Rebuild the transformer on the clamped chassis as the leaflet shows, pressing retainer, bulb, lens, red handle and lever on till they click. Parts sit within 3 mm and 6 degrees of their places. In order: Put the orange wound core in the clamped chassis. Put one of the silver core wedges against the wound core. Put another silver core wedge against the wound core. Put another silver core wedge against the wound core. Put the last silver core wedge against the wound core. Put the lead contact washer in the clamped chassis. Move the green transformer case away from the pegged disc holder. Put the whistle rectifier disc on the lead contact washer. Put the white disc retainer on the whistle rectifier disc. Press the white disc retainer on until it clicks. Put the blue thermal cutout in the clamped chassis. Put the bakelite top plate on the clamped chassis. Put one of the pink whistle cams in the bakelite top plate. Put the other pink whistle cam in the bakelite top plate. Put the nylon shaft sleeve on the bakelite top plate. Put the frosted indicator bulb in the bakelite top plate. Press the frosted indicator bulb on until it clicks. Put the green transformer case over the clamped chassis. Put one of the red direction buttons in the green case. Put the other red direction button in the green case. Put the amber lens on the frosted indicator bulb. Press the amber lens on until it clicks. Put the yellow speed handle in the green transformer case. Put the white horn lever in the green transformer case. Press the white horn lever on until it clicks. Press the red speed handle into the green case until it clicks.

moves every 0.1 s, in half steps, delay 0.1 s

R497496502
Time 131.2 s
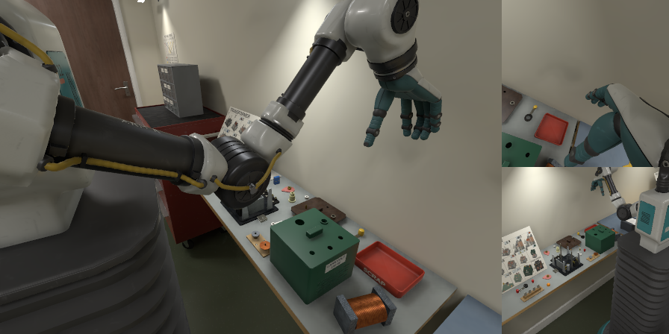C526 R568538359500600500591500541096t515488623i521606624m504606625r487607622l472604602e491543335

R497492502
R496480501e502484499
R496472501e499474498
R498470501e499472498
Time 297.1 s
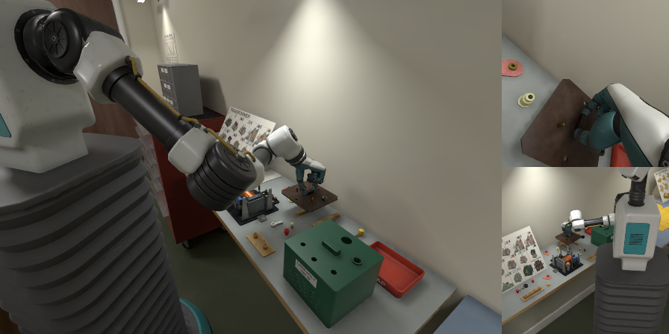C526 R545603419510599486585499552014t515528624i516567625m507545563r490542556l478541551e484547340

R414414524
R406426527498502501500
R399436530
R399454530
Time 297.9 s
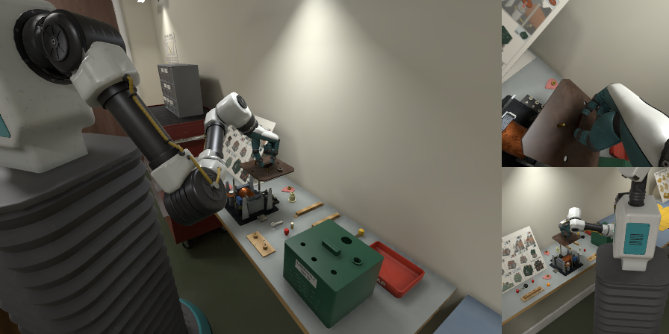C526 R506583429510599486586498551014t515528624i516567625m507545563r490542556l478541551e462567352

R420516522
R441510517499502498500
R465504510
Rt506539482r500501499
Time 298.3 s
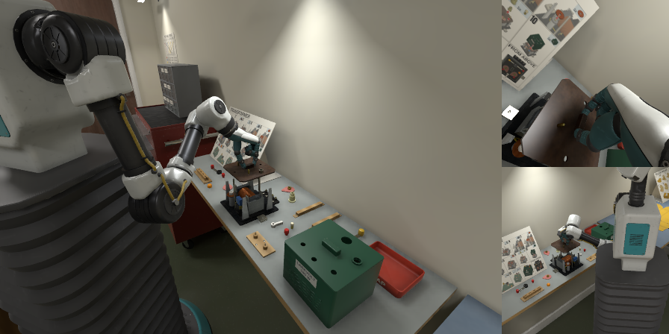C526 R494586433511598485586498550014t515528624i516567625m507545563r490542556l478541551e440576363

hold
R500498500
hold
R497498502
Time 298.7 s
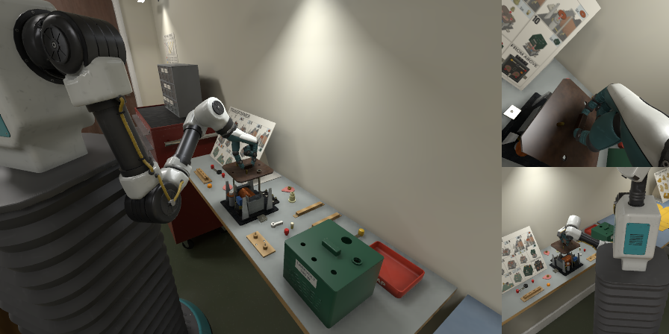C526 R494586433510598485586498550014t516527624i516567625m507545563r490543556l478542551e440576363

R497502502498498501500
R498506501498496501500
R500508500
R500510500
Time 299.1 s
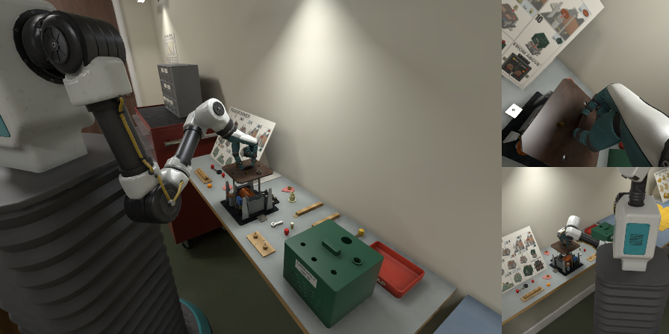C526 R494588433510598485585499552014t516527624i516567625m507545563r490543556l478542551e440576363

R498510501
R496510501
R496508501
R498508501
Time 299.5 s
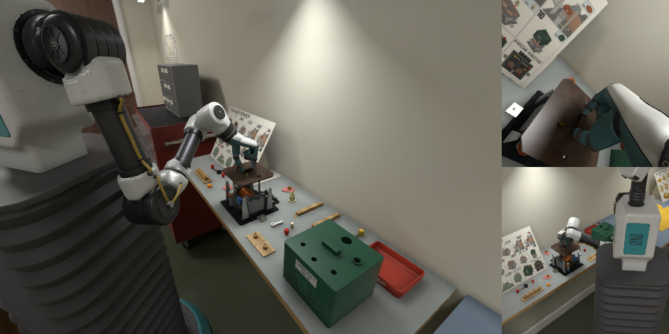C526 R494591433510598485585499552014t516527624i516567625m507545563r490543556l478542551e439576361

R498508501
R498510501
R498510501
R498508501
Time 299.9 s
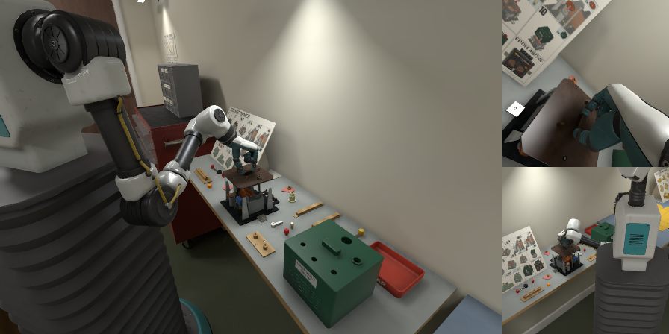C526 R494593433510598485585499552014t516527624i516567625m507545563r490543556l478542551e438576360

R498508501
R496508501
R496510501
R498510501
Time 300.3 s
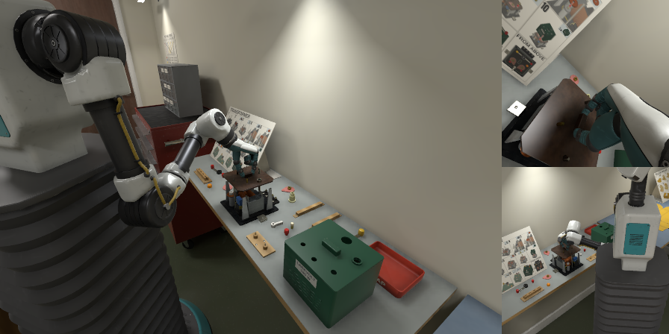C526 R494596433510598485585499552014t516527624i516567625m507545563r490543556l478542551e437576359

R498510501
R498508501
R498508501
R498508501
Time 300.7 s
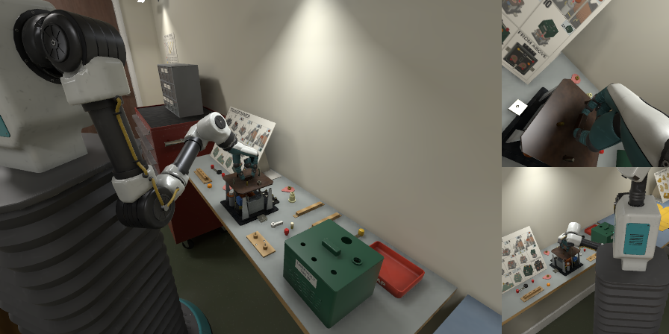C526 R494598433510598485585499552014t516527624i516567625m507545563r490543556l478542551e437576359

R498508501
R498508501
R498508501
R497508500
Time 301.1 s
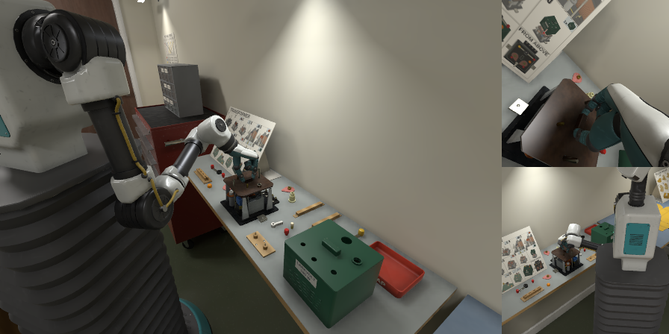C526 R494601433510598485585499552014t516527624i516567625m507545563r490543556l478542551e437576358

R497510500
R498506501t503539482
R498502501
hold
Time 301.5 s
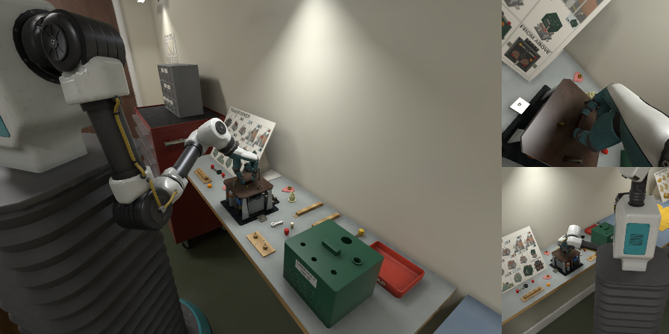C526 R494602433510598485585499552014t515527624i515567625m507545563r490543556l478542551e436576357

R498500501
hold
Rt503531488i505470487
R498498501t500511497i501489497
R497494500t500499500i501501500
Rt500497500i501503500
R498492501t501495500i501504500
R500486503t500493500i500506500m500499505r500498504l500499502
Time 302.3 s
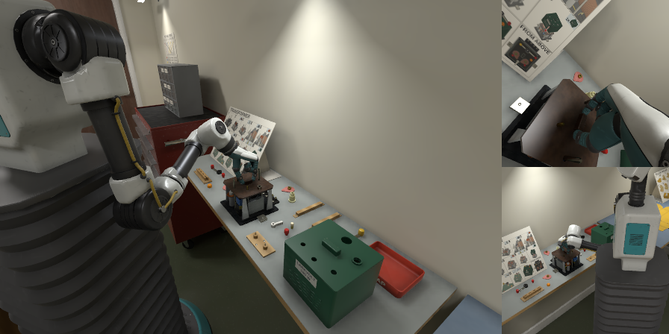C526 R494602433510598485585499552018t515524625i515571625m507545563r490543556l478542551e436576357

R500476503t500495500i500504500m500498507r500499504l501498505
R498454501t499498500i499500500m500499508r500498507l500499504
R498436501m500500506r500499505
R498434501t500501500m500501504r500500503l500500502
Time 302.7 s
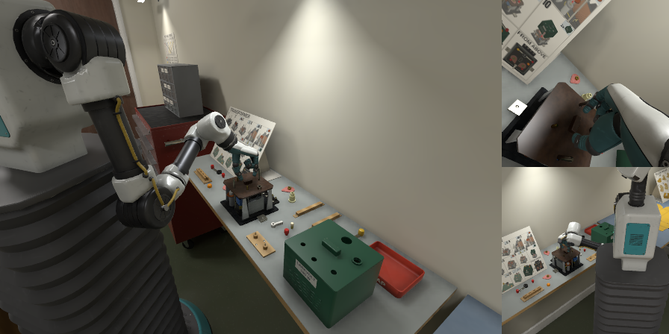C526 R494595433510598485585499552024t515519625i515574625m507543571r490540562l478540555e437576359

R498448501t500501500r500500502
R498470501r500500502
R498488501m500500501r500500502l500500502
hold
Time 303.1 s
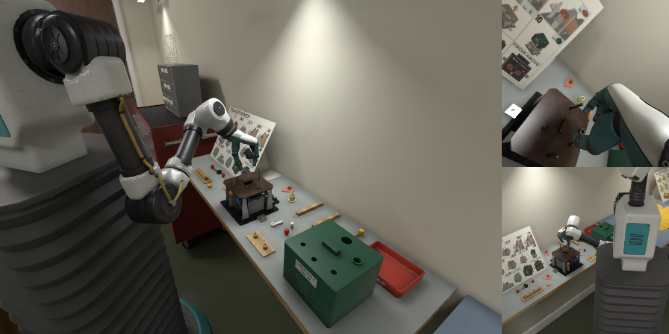C526 R494587433510598485585499552024t515520625i515574625m507543574r490540566l478540558e440576362

hold
Rl501500501
Rt500499500i500501500
Rt500493501i500509501
Rt500481501i500520501
Rt500473499i500524499
Rt500476497i501521497l500499500
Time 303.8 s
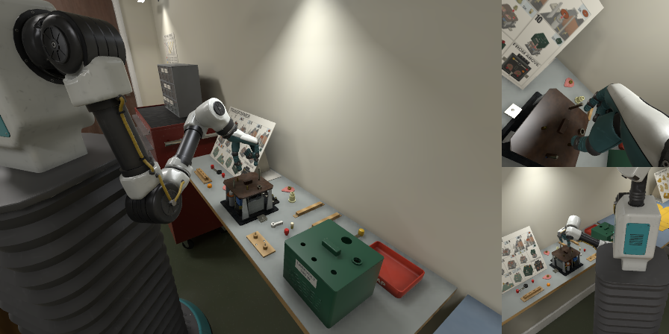C526 R494587433510598485585499552045t515507626i514589627m507543574r490540566l479540559e441576362

hold
hold
hold
hold
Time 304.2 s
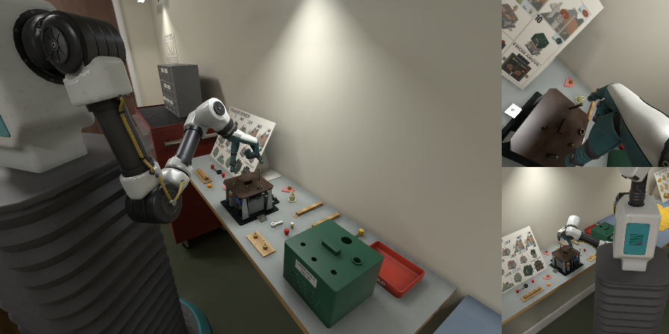C526 R494587433510598485585499552071t515488623i515605624m507543574r490540566l479539559e441576362

R504502512500496500500t500506501i500495501
R511508526500494500500t500516501i499483498
R524514544499488498500t500517497i499484496
R530520552499486498500t500514492i500485488
R528518549499486498500t501513484i502488485
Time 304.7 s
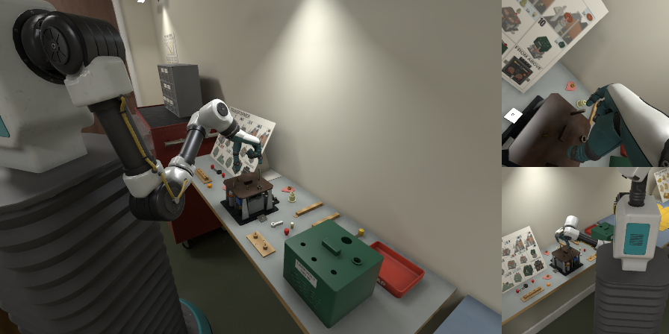C526 R498590439511598485582499557045t515505622i515587621m507543574r490540566l479539559e444575367

R518514536500490500500t501510486i502489489
R508504519t501511491i501490495
Rt501510497
Rt500505499i500495500
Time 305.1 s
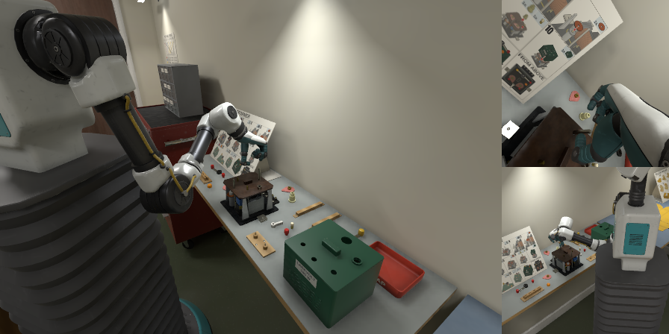C526 R501592445512598485579500561023t517519607i517572608m507543574r490540566l479539559e446575370

Ri501496500
hold
R498498501t500501500
Rt501504500
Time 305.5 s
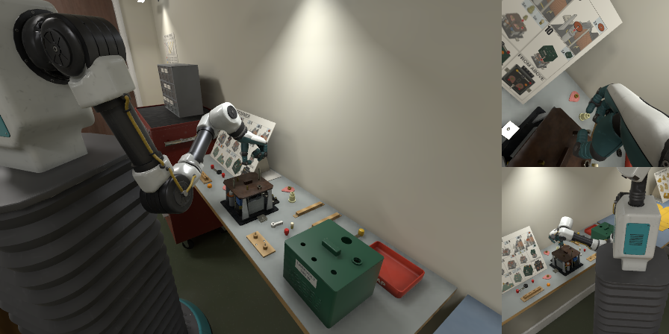C526 R501592445512598485579499561017t516523606i518567608m507543574r490540566l479539559e446575370

Rt500502500i500497499 B501501497
Rt500501500i499500500 B506504487
Rt500501500 B513509470
B521515453
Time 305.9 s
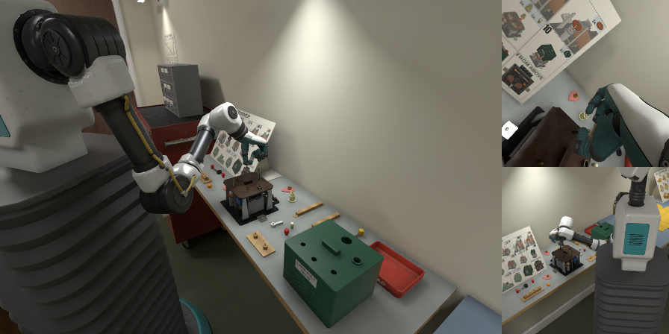C526 R502592444512598486580499560014t517526606i517566607m507543574r490540566l479539559e445575370

B528519440
B532521433
B532521430
B530520435
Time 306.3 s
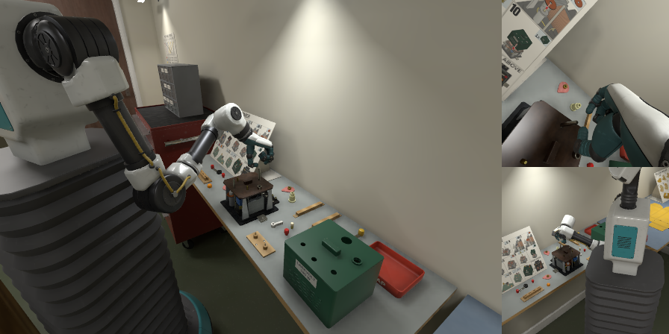C526 R507592437509598484588499547014t517527606i517567608m507543574r490540566l479539559e440575373

B525517444
B519513458
B511507475
hold
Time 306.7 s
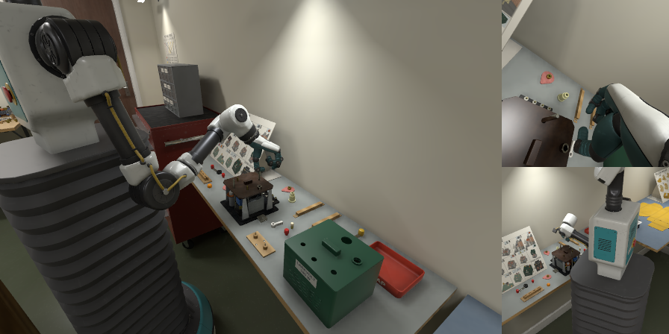C526 R513593428506598482595500531014t517527606i517567608m507543574r490540566l479539559e435575375

hold
hold
hold
hold
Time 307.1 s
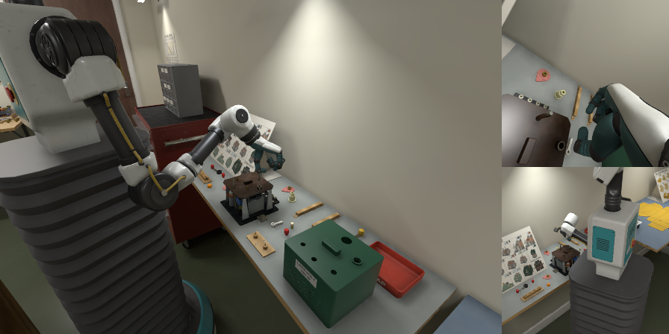C526 R513592426506598482595499530014t517527606i517567608m507543574r490540566l479539559e435575375

hold
hold
hold
hold
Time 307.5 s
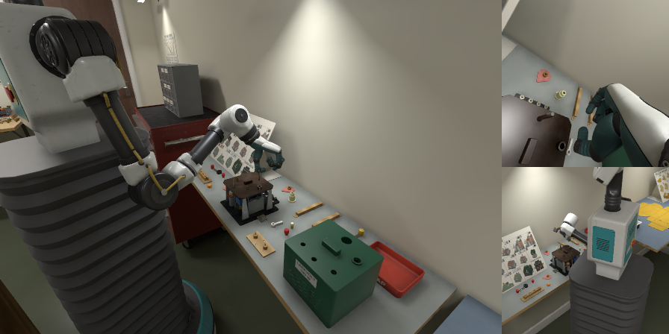C526 R513592427506598482595499530014t517527606i517567608m507543574r490540566l479539559e435575375

hold
R506504513500494500500
R519514526499484498500
R537528545497470500500
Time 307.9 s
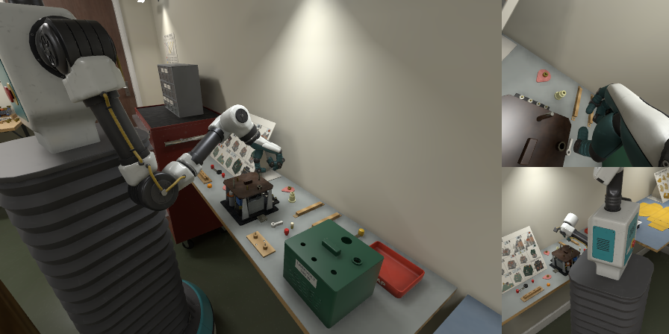C526 R514593427506598482595499532014t517527606i517567608m507543574r490540566l479539559e435575376

R550540560496460498500
R560548570498454497500
R559554573498452497500
R557560573498456497500
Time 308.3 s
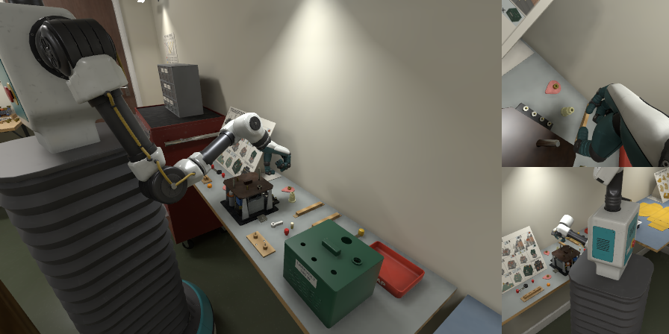C526 R523601438511598482584500554014t517527606i517567608m507543574r490540566l479539559e441573381

R550568570498460497500
R542572566500466497500
R536570561500472497500
R524554544500480497500
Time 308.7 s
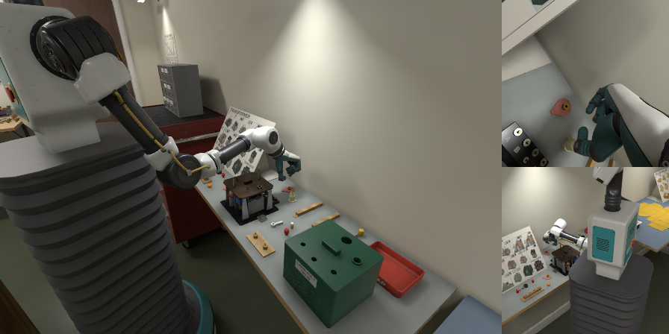C526 R535617454517597485564501577014t517527606i517567608m507543574r490540566l479539559e450568396

R514534530500486497500
R505516514
hold
hold
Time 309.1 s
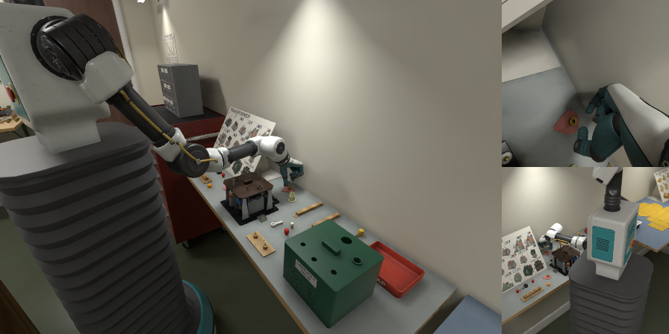C526 R538624459519597486557501582014t517527606i517567608m507543574r490540566l479539559e452565400

R497496500
hold
hold
hold
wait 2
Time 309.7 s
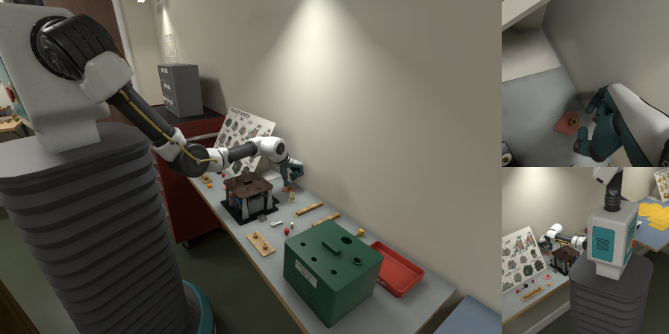C526 R539624460520597486557500582014t517527606i517567608m507543574r490540566l479539559e452565400

R496502498
R496512498
R494524499
R496528501t501505500i501495500
R496524501
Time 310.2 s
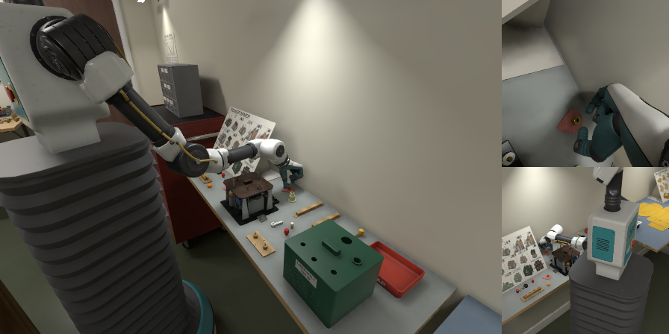C526 R538628459520597486557500582013t517527606i517567608m507543574r490540566l479539559e452565401

R498516501i501495500
R498506501t500502500i500495500
Ri500495500
Rt500497500i500499500
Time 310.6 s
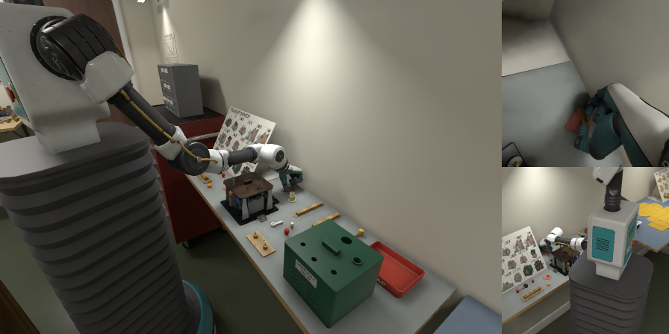C526 R538631460520597486557500582005t518532606i518560608m507543574r490540566l479539559e452565402

Rt500501498i500497498m500500499r500500499
Rt501506497i501495496m500500497r500500497l501501498
Rt501509497i501493496
Rm500500497r500500497l501500497
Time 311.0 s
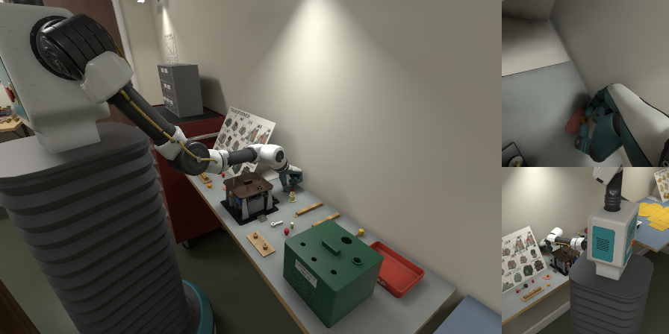C526 R538631459520597486557500582004t518532605i518558607m507543572r490540564l479539558e452565402

R497494500t501508497i502492497m500500497r500500497l500500498
R497488500i502491497m500500497l500500498
R497482500t501508496m500500497r500500497l500500498
R499478498i501491495m500500497l501501498
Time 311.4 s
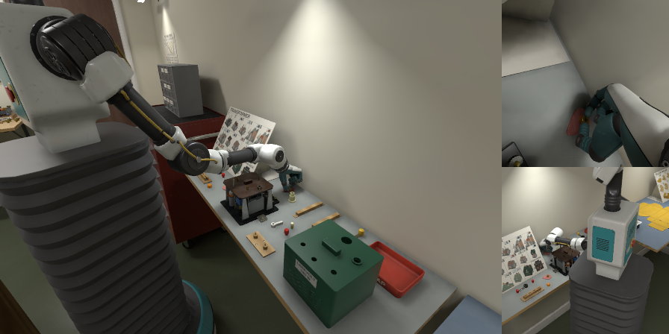C526 R538630459520597486557500582003t517533606i519558608m507544568r490540561l479540555e452565402

R499478498m500500497r500501497l500501498
R497484500
Rm500501497r500501498l500501498
hold
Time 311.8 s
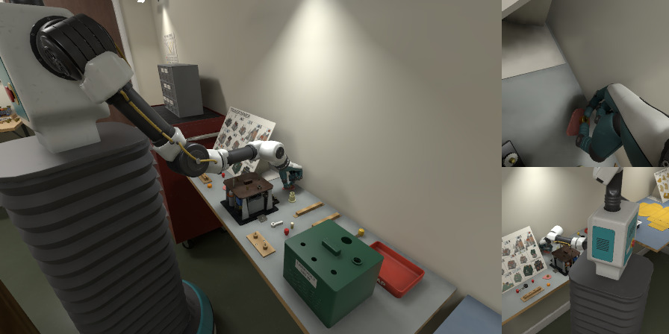C526 R538627459520597486557500582003t517533606i519558608m507544565r490541558l479541553e452565401

hold
R490482500500496500500r499501499
R477466499500492500500
R459440495502488499500
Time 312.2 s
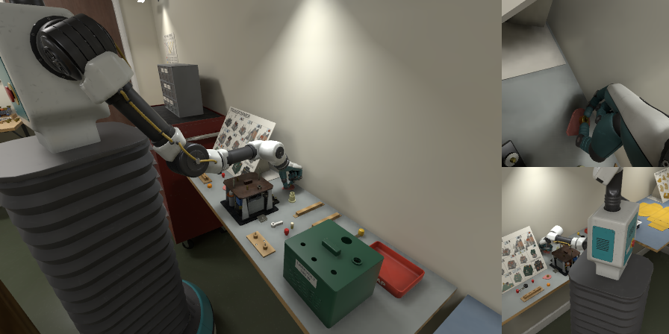C526 R538627459520597486556500583003t517533606i519558608m507545563r490542557l479541552e451566400

R444422493502482499500
R435406492500478500500
R431402493500478500500
R430402491500476500500
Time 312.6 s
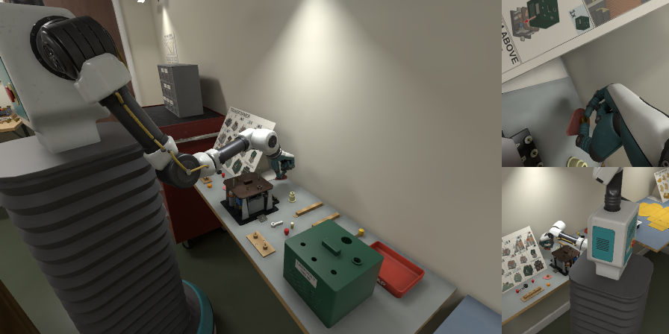C526 R526610458522597490545499589003t517533606i519558608m507545563r490542556l478541551e444571390

R427408488500474500500
R421430478500472500500
R412454466501468502500
R405484452501460502500
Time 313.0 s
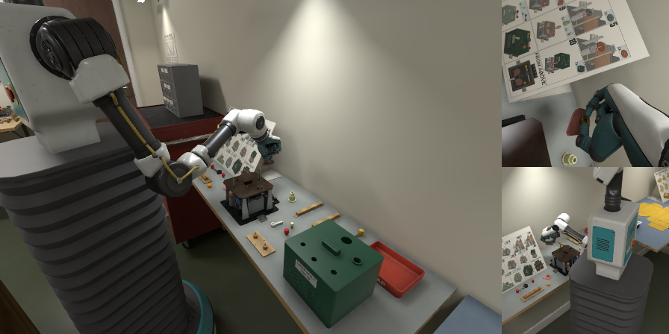C526 R511594455525597495528498596003t517533606i519558608m507545563r490542556l478541551e440574381

R402504442501454502500
R408522436501452502500
R419530437503452500500
R438528451503462500500
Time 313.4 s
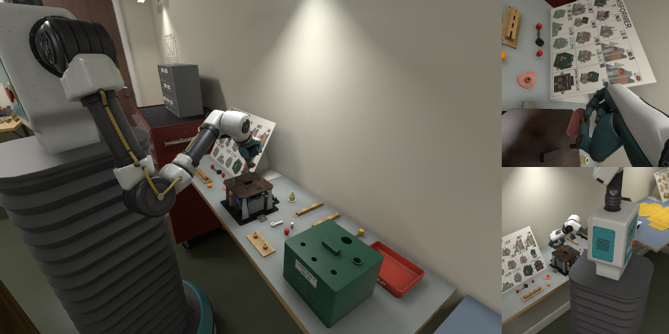C526 R493596443525597504497497600003t517533606i519558608m507545563r490542556l478541551e436571356

R459520470501474502500t502508496i501491495r500501499
R479510488
R492504499498494501500
hold
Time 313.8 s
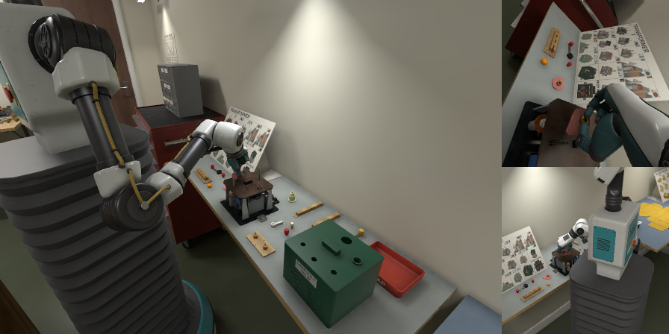C526 R486599438524597508482496598003t518533606i518558608m507545563r490543556l478541551e436568348

hold
hold
hold
hold
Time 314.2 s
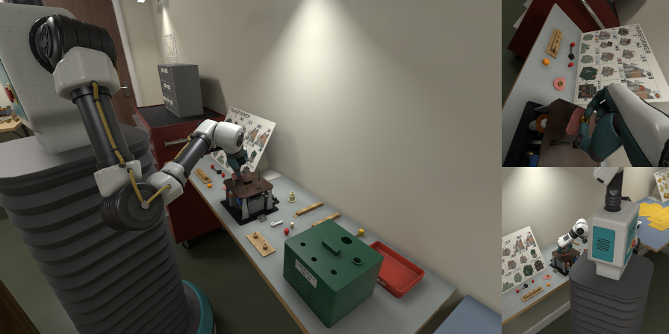C526 R486600438524597508481497598003t518533606i518558608m507545563r490543556l478541551e436568347

R500498503
hold
hold
hold
R500500503499498498500
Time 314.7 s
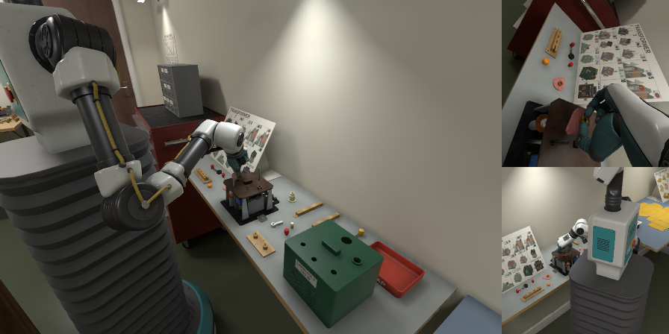C526 R486600438524597508481497598003t518533606i518558608m507545563r490543556l478541551e437568348

R500502503498496494500
R498506501497494492500
R497508502497494495500
R497510502497494495500
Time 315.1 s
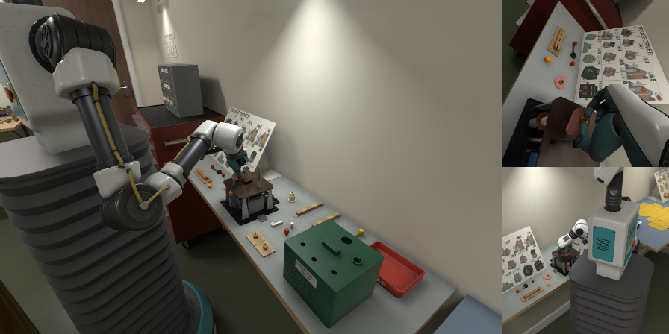C526 R486601438527596508478499598003t518533606i518558608m507545563r490543556l478541551e435569349

R498508504
R500510503
R500510503
R498510501
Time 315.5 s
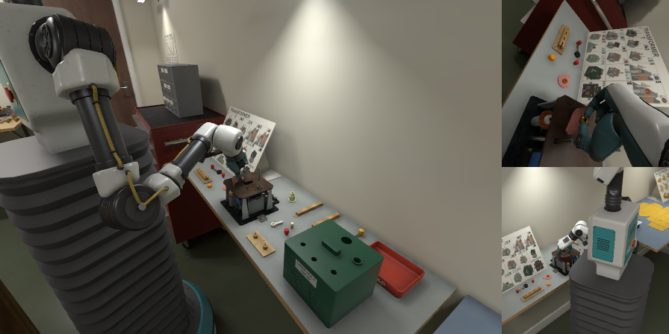C526 R486604438529596507476500597003t518533606i518558608m507545563r490543556l478541551e433570351

R498510501
R498510501
R500506503
hold
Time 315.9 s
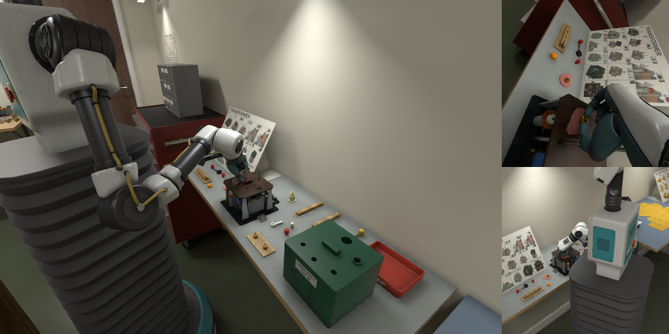C526 R486606438529596507476500597003t518533606i518558608m507545563r490543556l478541551e432570351

R498502501
hold
hold
R500498503
hold
hold
R498498501
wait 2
R498496501t501506497i501494497
